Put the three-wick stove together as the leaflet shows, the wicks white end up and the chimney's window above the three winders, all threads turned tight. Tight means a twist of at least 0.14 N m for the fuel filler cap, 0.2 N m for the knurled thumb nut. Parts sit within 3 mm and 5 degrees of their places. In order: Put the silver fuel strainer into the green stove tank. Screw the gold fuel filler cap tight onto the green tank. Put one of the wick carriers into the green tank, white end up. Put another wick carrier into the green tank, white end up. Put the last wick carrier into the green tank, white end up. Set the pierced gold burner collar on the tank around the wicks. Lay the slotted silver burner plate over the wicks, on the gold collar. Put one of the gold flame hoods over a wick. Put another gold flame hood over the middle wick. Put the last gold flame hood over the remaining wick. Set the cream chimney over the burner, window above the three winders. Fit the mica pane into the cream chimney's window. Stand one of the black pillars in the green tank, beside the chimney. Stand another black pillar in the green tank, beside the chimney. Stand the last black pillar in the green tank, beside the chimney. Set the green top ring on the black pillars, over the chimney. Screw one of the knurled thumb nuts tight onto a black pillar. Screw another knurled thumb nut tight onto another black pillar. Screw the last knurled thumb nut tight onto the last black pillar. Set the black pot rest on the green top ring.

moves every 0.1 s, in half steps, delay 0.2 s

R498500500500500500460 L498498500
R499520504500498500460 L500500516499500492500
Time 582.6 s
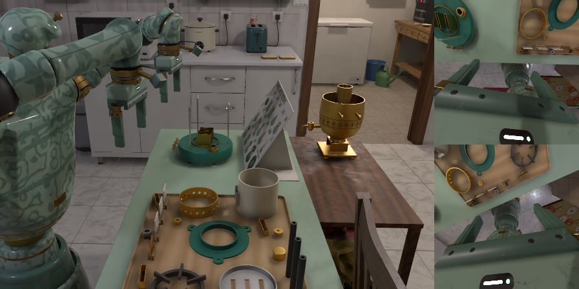C524 R455589463500600500479500402110e410548408 L468592549500600500480500402110e436552613

R500554512500496500460 L499500540496500482500
R501582520500494500469 L500498559495500474500
R499598522500492500500 L500498564494500469500
R499604522500490500500 L500498564494500469500
R499606522500490500500 L501496566494502469500
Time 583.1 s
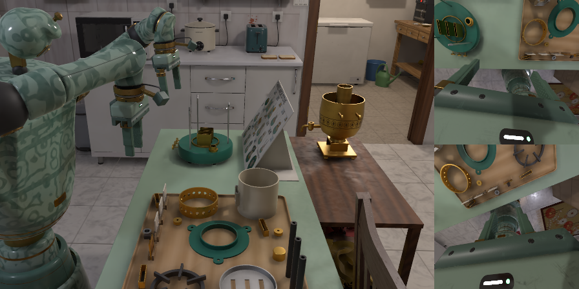C524 R455602466500600500482500402039e414554407 L468592559515599496480500402110e431556621

R501606522500492500500 L500496563494502472500
R501606524502492498500 L499498553497500476500
R501606522502492498500 L500498534498500484500
R499606520500490500500
R499604522500490500500
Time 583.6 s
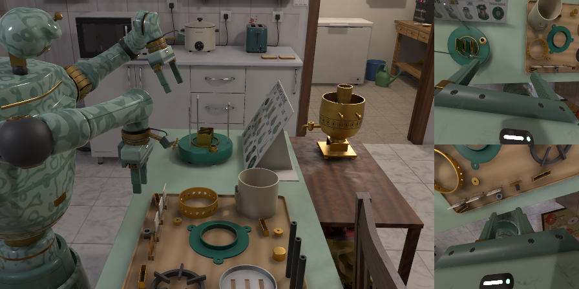C524 R456629472500600500489500401039e421569408 L469591574539592491479500402110e417571636

R501604522500492498500
R501592520500492498500 L498498500
R500572514502494500500
R501544508
R501518504500498498500
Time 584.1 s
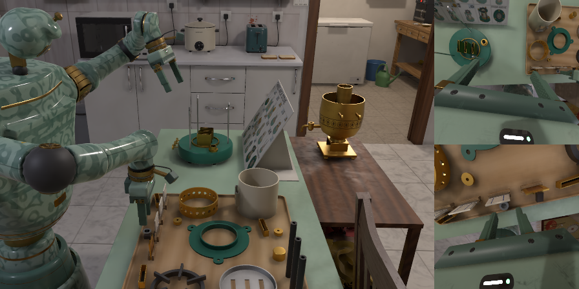C524 R456659478500600500498500400039e427585414 L469591575541591491479500402110e415573637

L498500500
hold
R500498498
hold
hold
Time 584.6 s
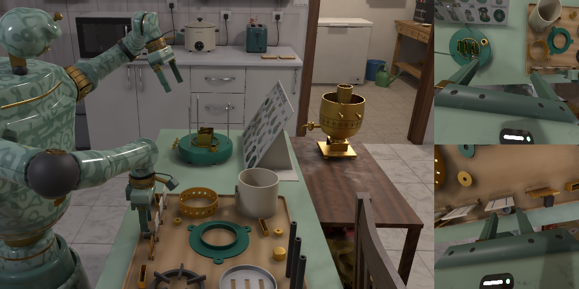C524 R456663479500600500500500400039e428589415 L469591575541591491479500402110e415573638

R500496498e498506496
hold
hold
R498500500
hold
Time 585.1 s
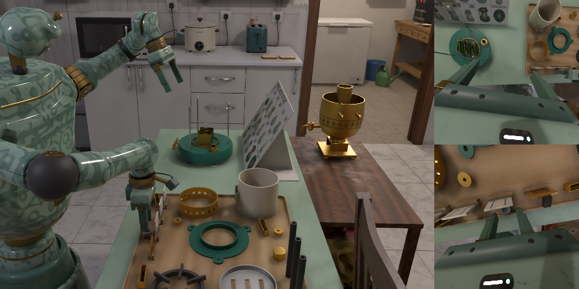C524 R456663478500600500499500400039e428590414 L469591575541591491479500402110e415573638

hold
R500496500e502502498 L498496500e502504500
Re503504496 L498496500500500498500e506508497
Re507508493 Le508514497
Re509512493 Le511516494
Re509514491 L500498500e515520492
Re511514491 Le515520492
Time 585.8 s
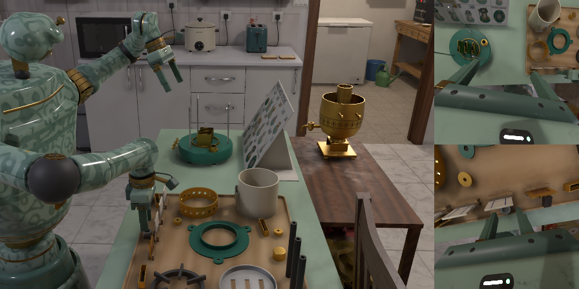C524 R456663479500600500500500400039e428591414 L469591575542590491479500402110e416574637

Re511518493 Le515520492
Re511518493 Le515518492
Re511516493 Le515518492
R498500500e511516494 L500500500e513516492
R500502500e508512497 L500502500e509512495
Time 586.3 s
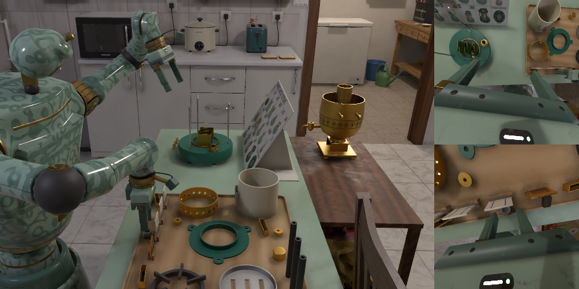C524 R456662478500600500499500400039e431595411 L469591575542590491479500402110e420580635

Re506508497 Le505506495
L498500500
R498500500
hold
hold
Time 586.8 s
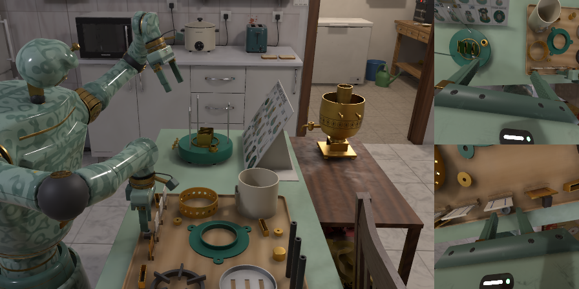C524 R456663478500600500500500400039e433598410 L469591575542590491479500402110e422583634

R498510502502502500500
R499520506
R499530504
R498532502
R498520500
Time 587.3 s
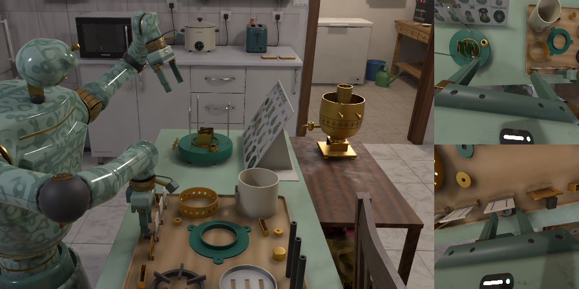C524 R456666479500600501499501400039e433600411 L469591575542590491479500402110e422583634

R500506500500500500500
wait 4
R498498500
R498498502
hold
hold
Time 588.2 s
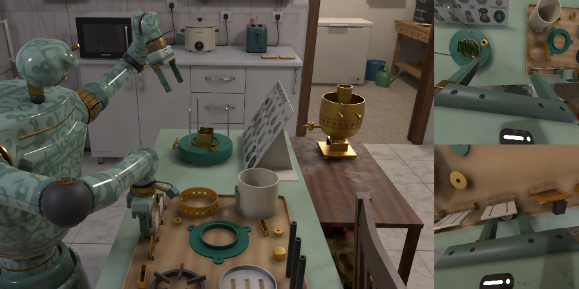C524 R456669479500600501499501400039e434602411 L469591575542590491479500402110e422583634

hold
R498500500500500500461
hold
hold
hold
hold
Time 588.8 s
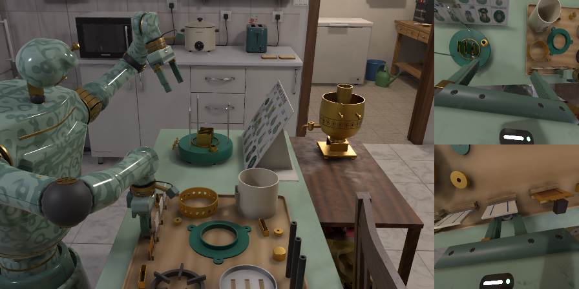C524 R456669480500600500499500400024e434602411 L469591575542590491479500402110e422583634

hold
R500484498
R500466498
R500444500500502500500
R500428502500506500500
R502424504500516500500
R507428505500528502500
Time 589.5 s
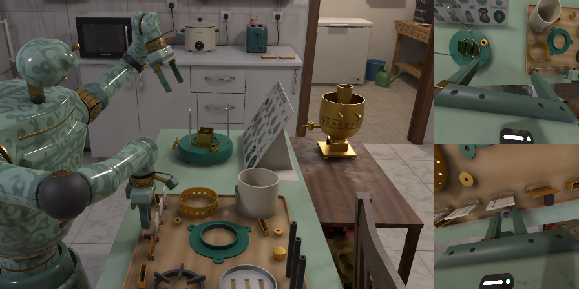C524 R456660479500600501497501400024e433598411 L469591575542590491479500402110e422583634

R516434512500536502500
R527442521500536500500
R538454529500536500500
R547466534500536500500
R553478537500534498500
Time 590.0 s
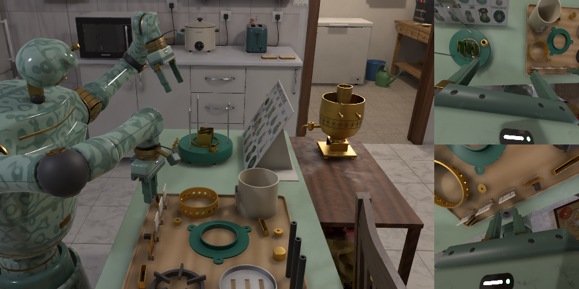C524 R461642483500600501469501405024e433588414 L469591575542590491479500402110e422583634

R556488541500534498500
R556492541500536498500
R554494541500536498500
R549496536500532498500
R542498531500526498500
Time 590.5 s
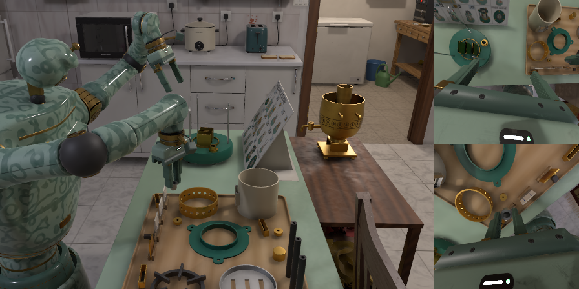C524 R475638494499600501439500421024e438585430 L469591575542590491479500402110e422583634

R526498517502514498500
R509500505
R500500500500500498500
hold
hold
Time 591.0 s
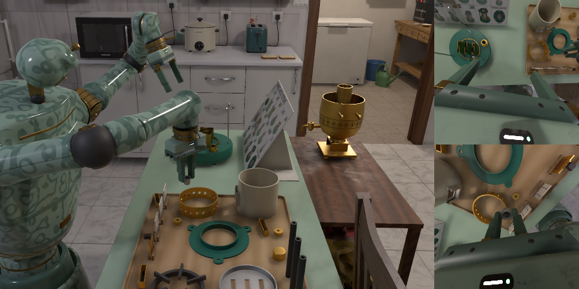C524 R483637499500600501428501431024e440586440 L469591575542590491479500402110e422583634

B502504506
B506512516
B509521527
B512529537
B515534544
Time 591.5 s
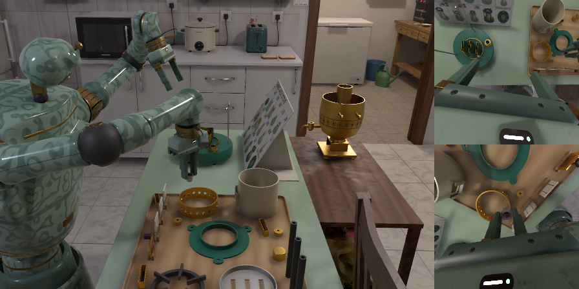C524 R485637506500600501430501429024e443586444 L469591582542590492482500402110e421583638

B517539551
B518543555
B519544557
R498498500 B519543556
B518541553
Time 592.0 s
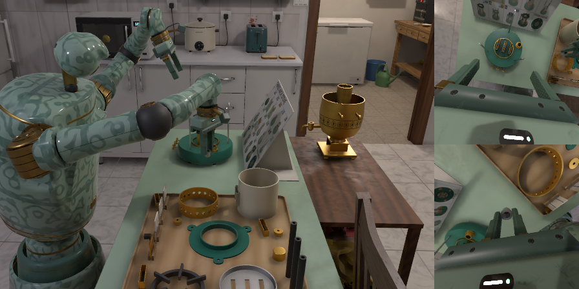C524 R497637551500600501444500417024e465586480 L467591622543591500500500400110e410583666

B515536546
B513531540
B511523531
B507515519
B503506508
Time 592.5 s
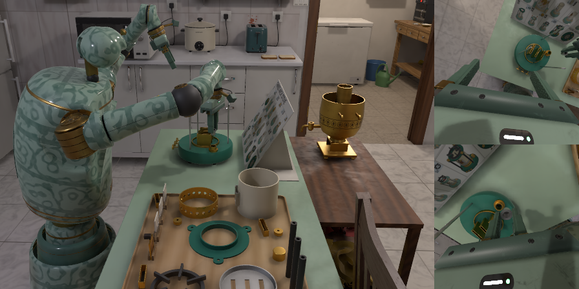C524 R499637595500600500460500408024e481586521 L457591660542590507518499402110e392583694

hold
hold
hold
hold
hold
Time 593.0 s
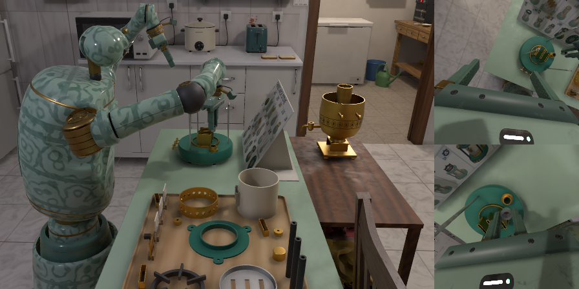C524 R499637600500600501462501407024e484586529 L455591664542590508520500402110e388583699

hold
R499522496
R499546496
R499552494
R499540496
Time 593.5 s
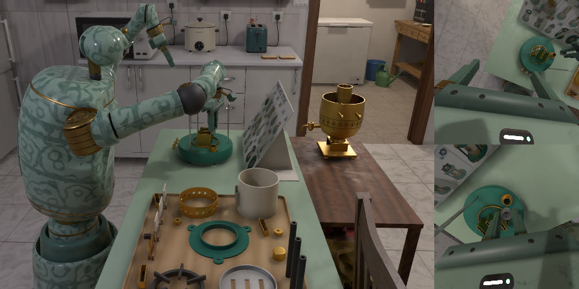C524 R499641600500600501462500408024e484587529 L455591664542590508520500402110e389583699

R499522496
hold
hold
R498498500498500502500
hold
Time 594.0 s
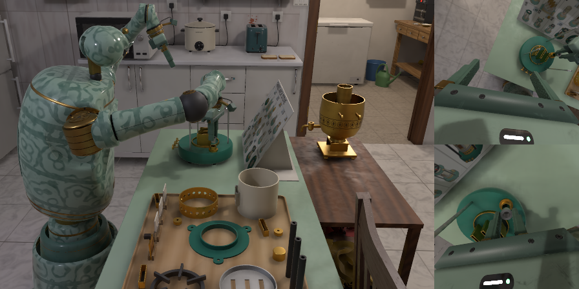C524 R499648599500600501462501407024e486592527 L455591664542590508520500402110e389583699

R500500500500500500500
hold
R500502500
R498506500
R498512500
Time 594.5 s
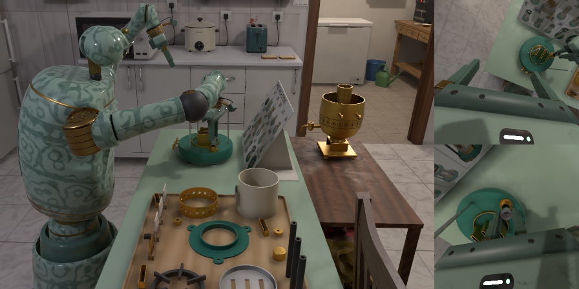C524 R499648599499600500462500408024e486592528 L455591664542590508520500402110e389583699

R500516500
R500516498
R498516498
R498520500
R498522500
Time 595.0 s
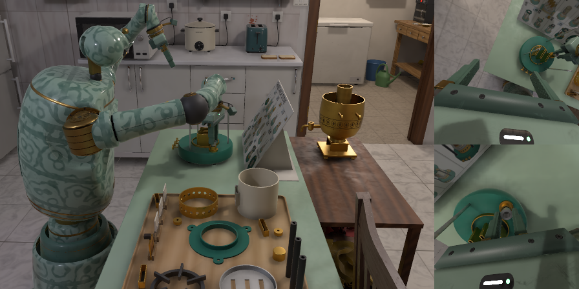C524 R499652599499600500462500408024e486594528 L455591664542591508520500402110e389583699

R498514500
hold
hold
R500500498500500500511
hold
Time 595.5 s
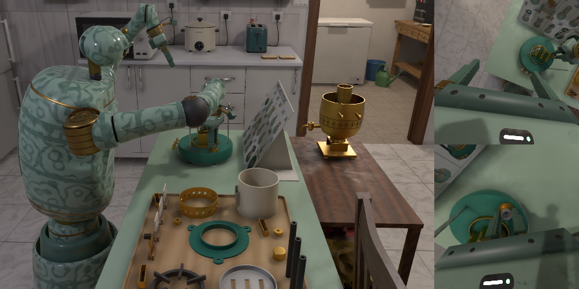C524 R499656599499600500462500408024e486597528 L455591664542590508520500402110e389583699

R500500500
hold
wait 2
R500484498500502500513
R501466496500504500500
R507448479500508500500
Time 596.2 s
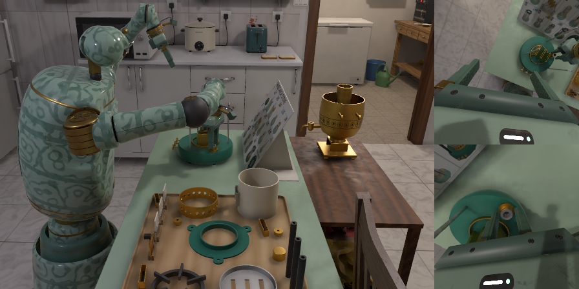C524 R499656599499600500462500408035e486597528 L455591664542590508520500402110e389583699

R514438456500512500500
R523448430500516500500
R529466412500516500500
R532482401500516500500
R531492399498518500500e505502411
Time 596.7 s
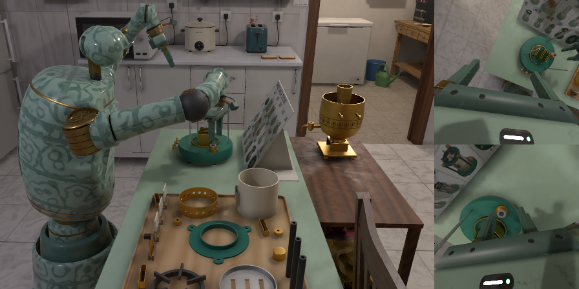C524 R503643590499600501454500411048e487589519 L455591664542590508520500402110e389583699

R533498397498518500500
R533500397498518500500
R533498397498518502500
R533498399498516502500
R533498399500516500500
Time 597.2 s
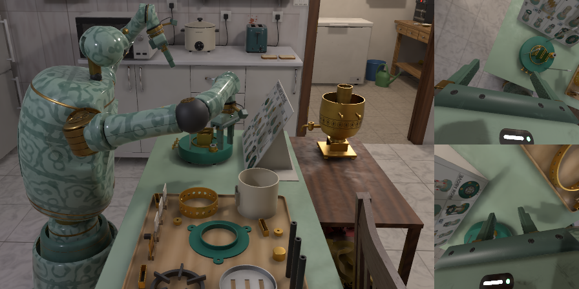C524 R512641563500600501440501420048e487588494 L455591664542590508520500402110e389583699

R533498399500518500500
R531498399498518500500
R533498399498518500500
R534498401498518498500
R533498399498518498500
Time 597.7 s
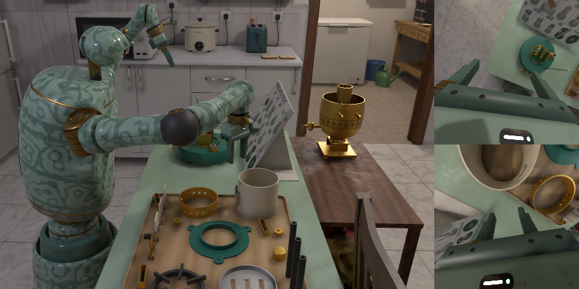C524 R521641535499600501428500431048e481589474 L455591664542590508520500402110e389583699

R533496399500516500500
R532498401500516500500
R534498401498518500500
R534498401498518500500
R534496401498516498500
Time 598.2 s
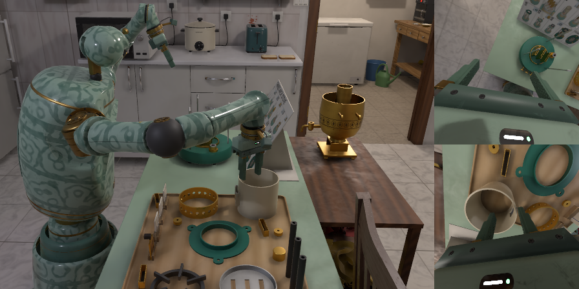C524 R530640508500600501417501444048e474590461 L455591664542590508520500402110e389583699

R533498399498516498500
R534500401500518500500
R532506401500518500500
R532522405498518498500
R529540412498516498500
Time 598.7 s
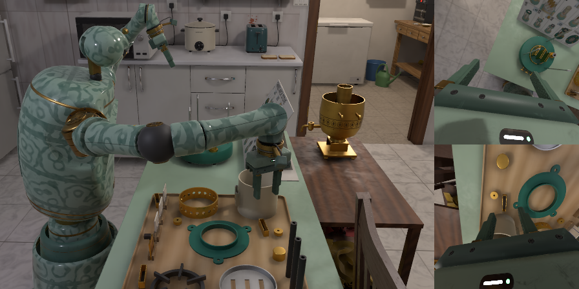C524 R539640480500600501409500458048e471591457 L455591664542590508520500402110e389583699

R522564435498516500500
R517582457498516498500
R510578481498510498500
R503560496500504498500
R500534502500502498500
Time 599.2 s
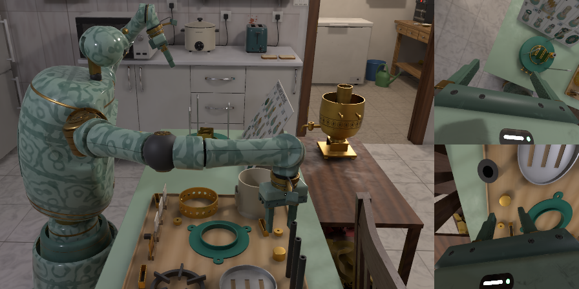C524 R546654460500600501404500473048e474598458 L455591664542590508520500402110e389583699

hold
hold
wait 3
R500498502
hold
hold
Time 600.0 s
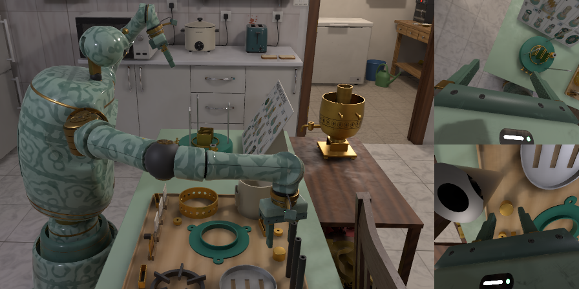C524 R547662459500600501403500475048e474602458 L455591664542590508520500402110e389583699

hold
R498510500
R498520502
R498524500
R498526500
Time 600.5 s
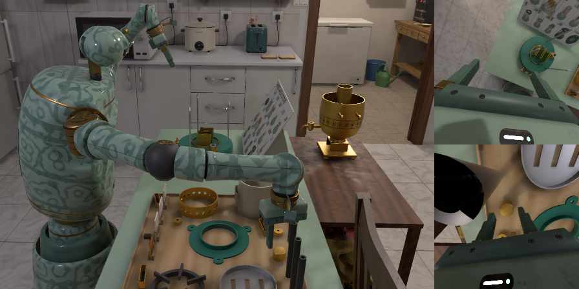C524 R547663460500600501403500475048e474602458 L455591664542590508520500402110e389583699

R498528500
R500526500
R500514500
hold
hold
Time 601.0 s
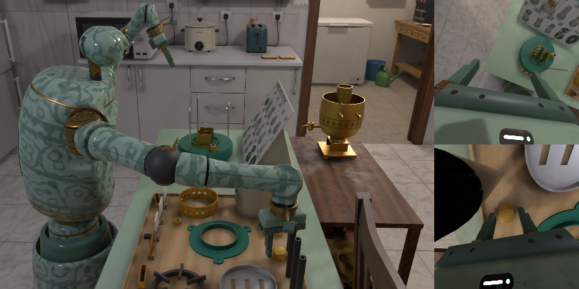C524 R547671460500600501403500475048e475606458 L455591664542590508520500402110e389583699

R500498500500500500460
R500500500500500500460
R498500500500500500467
hold
hold
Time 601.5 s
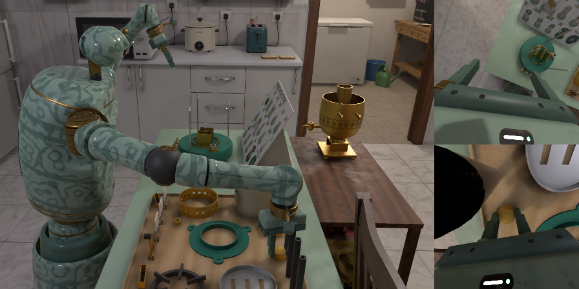C524 R547671460500600501403500475033e475606459 L455591664542590508520500402110e389583699

hold
hold
hold
R498500498
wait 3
R500484498
R500464498
R498434500500502500500
R497412504500506500500
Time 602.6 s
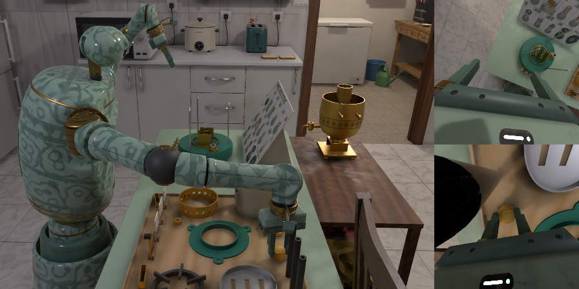C524 R547669459500600501403500475033e474606458 L455591664542591508520500402110e389583699

R492402519500516500500
R487406540500524502500
R478424565500526502500
R471444584500526502500
R466464597500528500500
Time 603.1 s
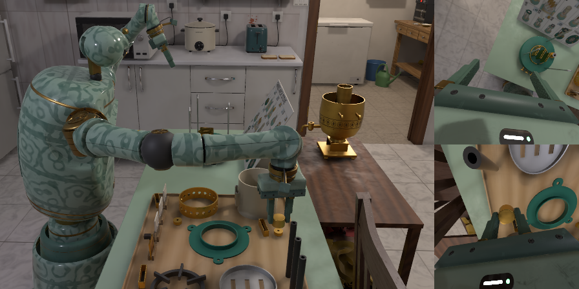C524 R545647464500600501401501486033e473595457 L455591664542590508520500402110e389583699

R465478603500528500500
R465484605502528500500
R465486605502526502500
R466488607502526502500
R466488607500528500500
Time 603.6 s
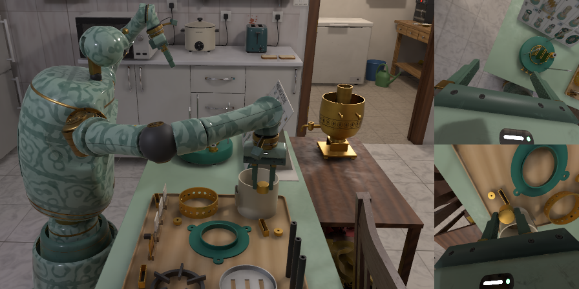C524 R537638490500600500401500512033e472591457 L455591664542591508520500402110e389583699

R465488605500528500500
R464488608502526500500
R463488606502526500500
R465488605500528500500
R465488605500528502500
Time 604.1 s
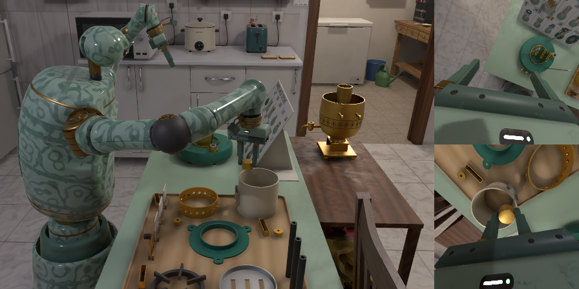C524 R526634521500600500408500539033e478589466 L455591664542591508520500402110e389583699

R465488603502526500500
R465486603502526500500
R465488603502526500500
R465492603500526500500
R467500603500526500500
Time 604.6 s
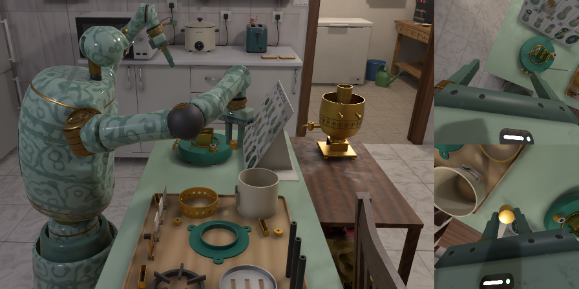C524 R517631550499600500421499561033e485588484 L455591664542590508520500402110e389583699

R468520597502528500500
R472542582502526500500
R483556553502522500500
R491556525502516498500
R495534507502508500500e504532503
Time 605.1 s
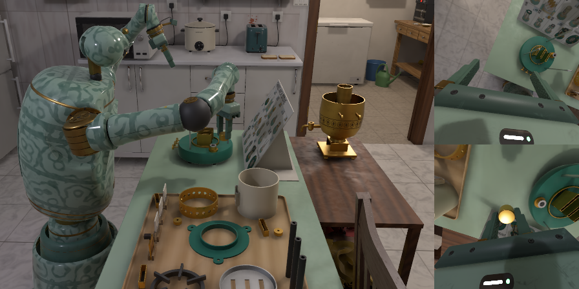C524 R510635574499600500437499578033e489591505 L455591664542590508520500402110e389583699

R498510500500502500500
hold
hold
B500501500
B500506497
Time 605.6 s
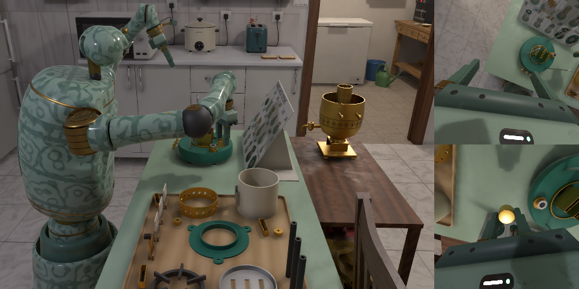C524 R509643577499600500443499582033e490597508 L455591664542591508520500402110e388583699

B499514492
B498524486
B498534481
B498541477
B497546474
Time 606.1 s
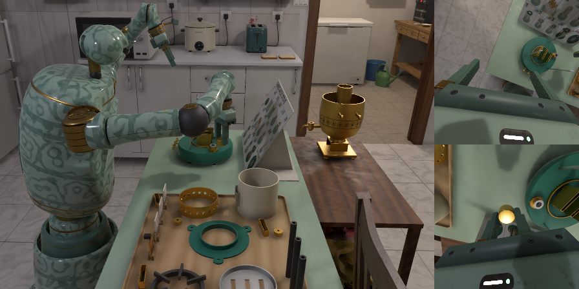C524 R507643580499600500446499584033e487597511 L456591669542590507517500401110e390583704

B497550471
B497551471
B497551472
B497547473
B498541476
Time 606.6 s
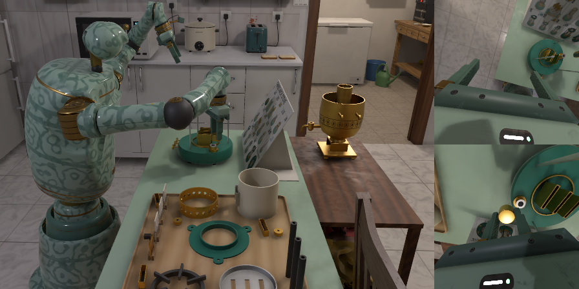C524 R502643592499600500454499589033e475597524 L461591685542591503507500400110e399583726

B498533481
B498525486
B499515492
hold
hold
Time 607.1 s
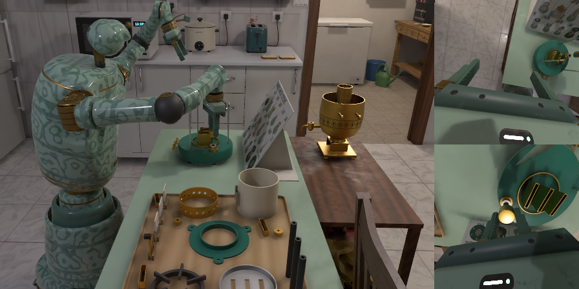C524 R500643600499600500461500592033e467597535 L466591696543591499499500400110e407583743

hold
hold
hold
hold
hold
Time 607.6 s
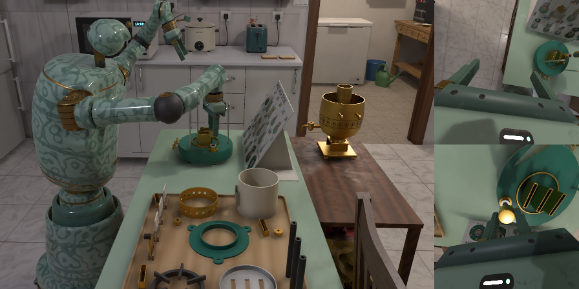C524 R500643600499600500461499592033e467597536 L466591696543590499499500400110e408583744

hold
R498508496
R499518494502500500500
R499520496
R500518498
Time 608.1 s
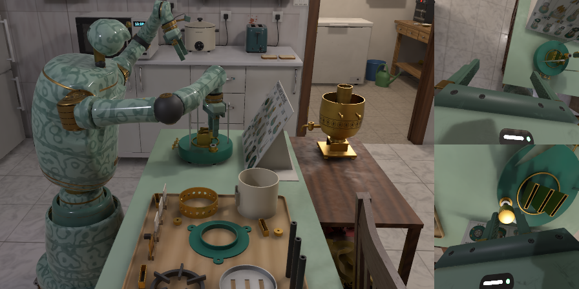C524 R500644599499600500461499592033e467597536 L466591696543590499499500400110e408583744

R498518500
R498516500
R498516500
R500518500
R500518500
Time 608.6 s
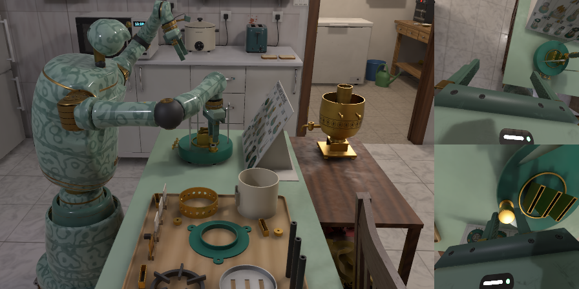C524 R500650599499600501461499592033e467601534 L466591696543591499499500400110e408583744

R498516498
R498518498
R500518500
R500512500
hold
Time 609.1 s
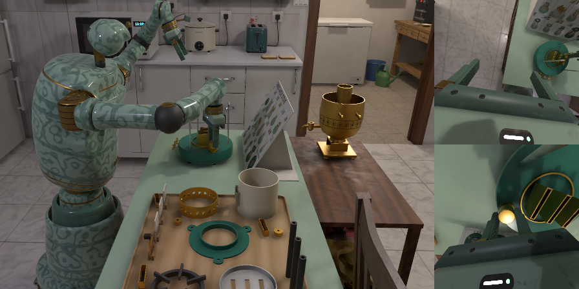C524 R500655599499600501461499592033e467604534 L466591696543590499499500400110e408583744

hold
hold
R498504500500542500500
R498504500500582500500
R498504500500598500500
R498502500500600502500
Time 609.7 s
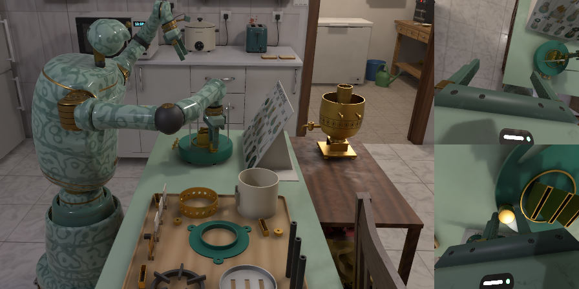C524 R500655599500600501473499596033e467605534 L466591696543590499499500400110e408583744

R498502500500598502500
R498502500500598502500e499530504
R498502500500600502500
R498502500500600502500
R498502500500598502500e501514504
